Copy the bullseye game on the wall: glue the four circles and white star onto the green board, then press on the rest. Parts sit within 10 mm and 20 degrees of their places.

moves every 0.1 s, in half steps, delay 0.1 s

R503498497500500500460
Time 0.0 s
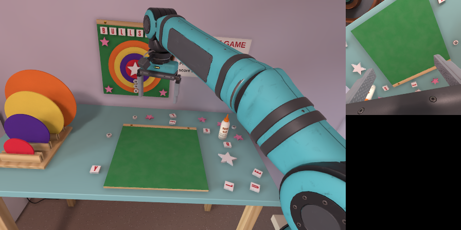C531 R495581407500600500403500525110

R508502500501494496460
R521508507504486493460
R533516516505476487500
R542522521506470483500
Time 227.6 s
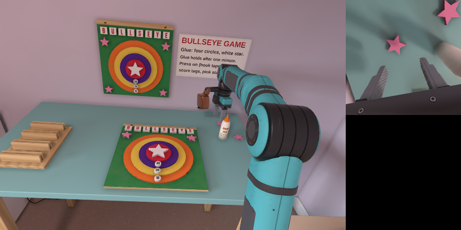C531 R572638476500600499517499401061

R524534510
R508516500502506500500
hold
R500498498500500500500
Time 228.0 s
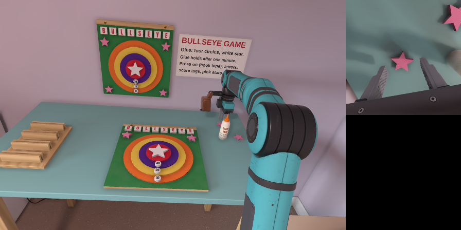C531 R577644478500600500504500400061

hold
hold
R500510498
R500522498
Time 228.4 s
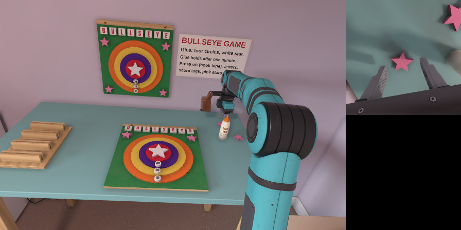C531 R577644478500600500504500400061

R499530496
R499528496
R500518498
hold
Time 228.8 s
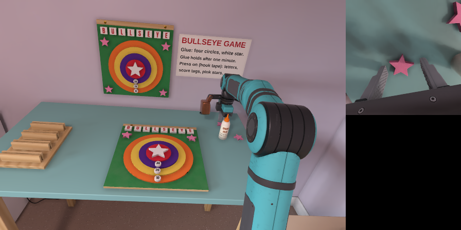C531 R576648478500600500504500400061

hold
hold
R501496496500500500466
hold
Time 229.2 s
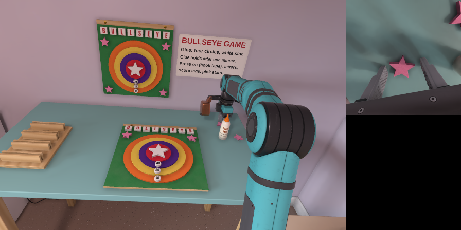C531 R577649478500600500504500400061

hold
hold
hold
hold
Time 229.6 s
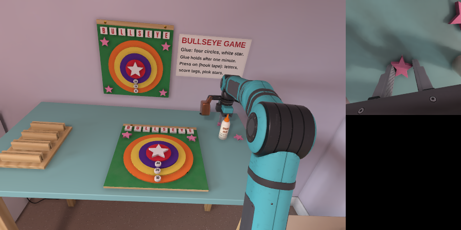C531 R577649478500600500504500400033

hold
hold
R500498498500500500496
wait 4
R500480498
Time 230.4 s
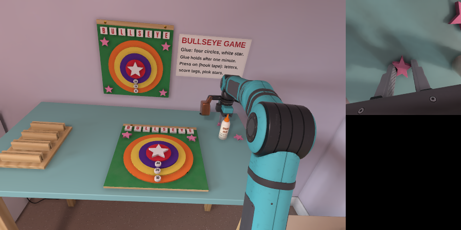C531 R577649478500600500504500400029

R497460497
R483426486500496500500
R464402471502490500500
R432398442500480500500
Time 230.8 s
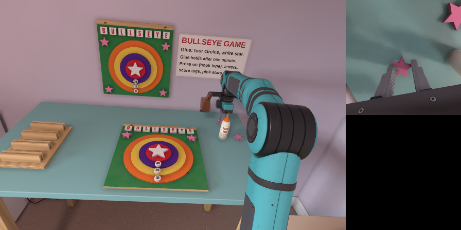C531 R575642477500600500505500400029

R405412417500474500500
R395440388500470500500
R402468363500470500500
R422494345500472500500
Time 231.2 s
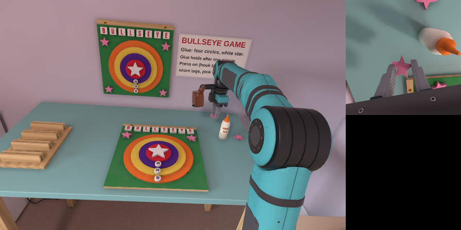C531 R561629464501600500519500402029

R440514333500474502500
R457528329500476502500
R468536326500478502500
R471534324498478501500
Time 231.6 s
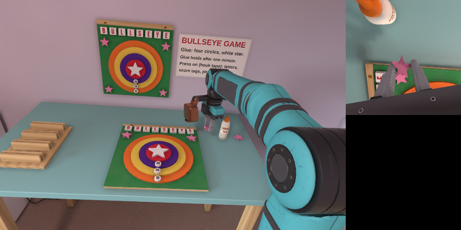C531 R551632437501600501534500406029

R471532324498478500500
R466522325498476500500
R462514324500476500500
R456500327500474502500
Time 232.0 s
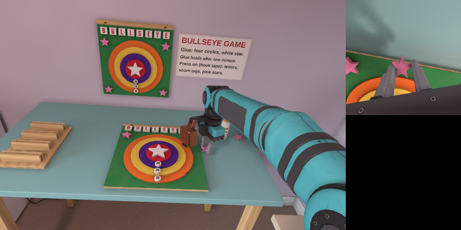C531 R545637409501600501546500411029

R453496336500474502500
R457510364498478501500
R467532399498482501500
R479546441
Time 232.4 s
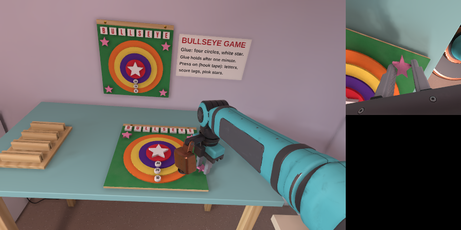C531 R538638383501600501558501418029

R491546471
R496534491
R499524496
R498512500500500500500
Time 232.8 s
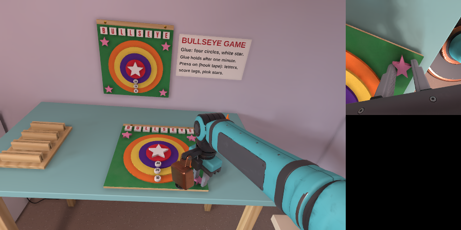C531 R536645378500600500560500420029

hold
hold
R500502498500500500521
hold
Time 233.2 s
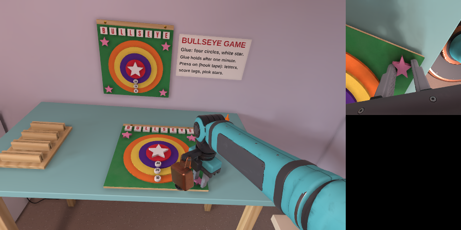C531 R536646378500600500560500420031

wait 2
R499496498
R500480498
R504462501500498500511
R519442513500496500500
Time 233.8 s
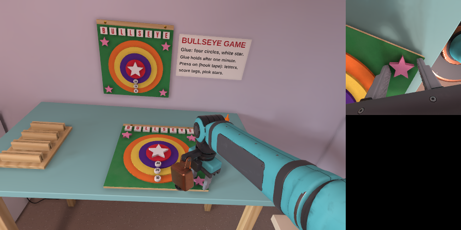C531 R536646378500600500560500420050

R540436530500492500500
R574456559500488500500
R605480585500484498500
R629500605500484498500
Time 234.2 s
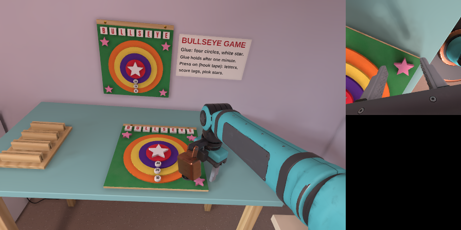C531 R542637382500600500563500423061

R641506614500486498500
R646504618
R648502618
R646500620500498498500
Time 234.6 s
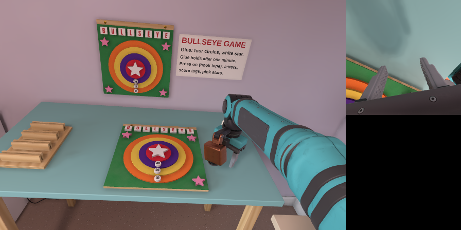C531 R563637400499600500570500428061

R643498621
R638498628502496499500
R628498632502496499500
R599500635502492499500
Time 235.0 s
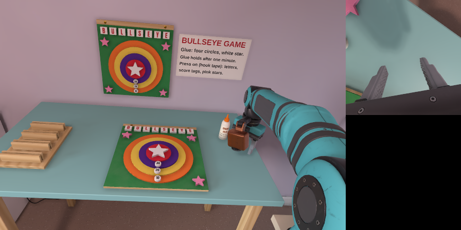C531 R587637420499600499571500429061

R563502632500488498500
R512508622500480498500
R470518606500478498500
R457530576502480499500
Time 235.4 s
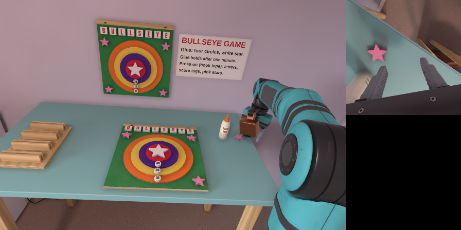C531 R599637442499600500575500434061

R464536545502488499500
R481528520
hold
hold
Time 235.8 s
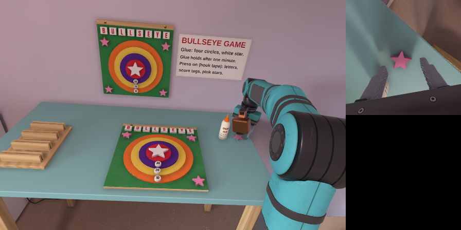C531 R594643452500600500581500441061

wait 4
R498498500
hold
hold
R500510498500502500500
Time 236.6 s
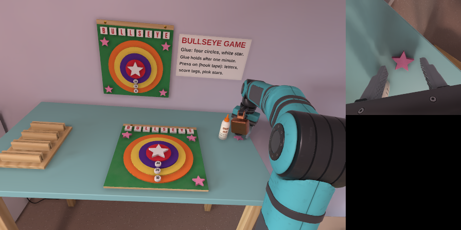C531 R593644452500600500581500441061

R502520499500504500500
R503530497
R502528499
R501520496500502500500
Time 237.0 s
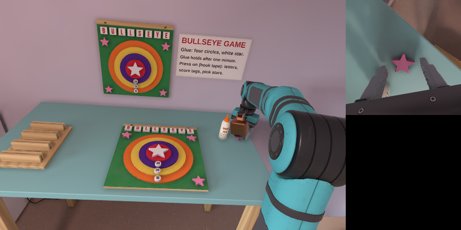C531 R593646453500600500580500440061

hold
hold
hold
R498496500500500500466
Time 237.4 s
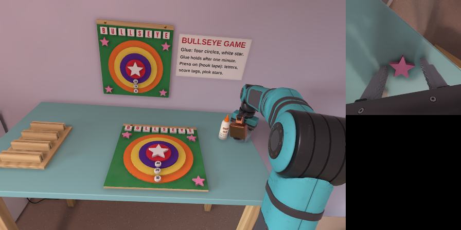C531 R593649452500600500579500439061

hold
hold
R500498498
hold
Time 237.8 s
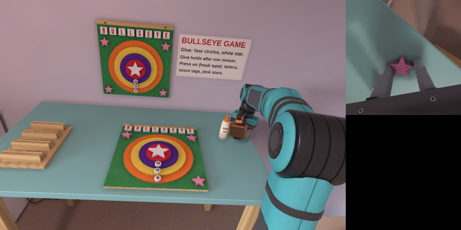C531 R593649452500600500579500439037

hold
hold
hold
hold
R500480498500500500495
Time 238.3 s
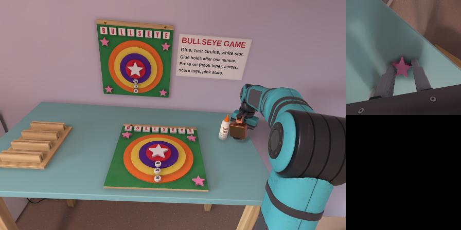C531 R593649452500600500579500439031

R500460498
R500418502
R497384503500502500500
R495354513500508500500
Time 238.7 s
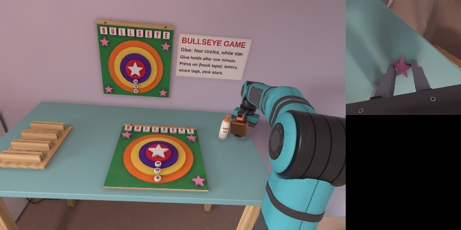C531 R593644452500600500579500439029

R493342519500512500500
R485358521500514500500
R470382513500514500500
R435418486500514500500
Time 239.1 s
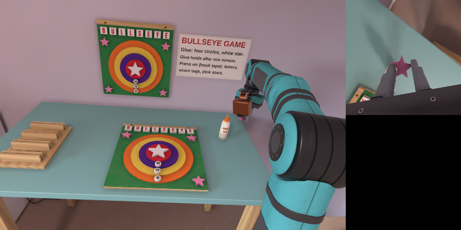C531 R592620455500600500576500435029

R399446457500512500500
R369476431
R354496415500506500500
R349514408
